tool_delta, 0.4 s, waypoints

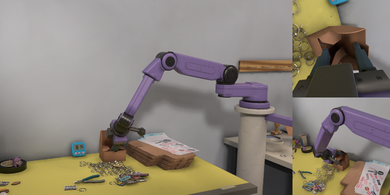R -130 417 1509, -28 60 75, -20 -80 56, 59. Camera 497, 0 15 99, 100 -2 0

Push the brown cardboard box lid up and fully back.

R500507503506500500514
